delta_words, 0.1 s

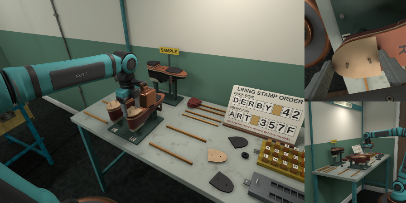R -126 442 660, 0 100 0, 59 0 81, 72. Camera 611, -4 52 85, 100 7 0

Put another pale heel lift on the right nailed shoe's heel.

R down 10 tipaway 0 close 11
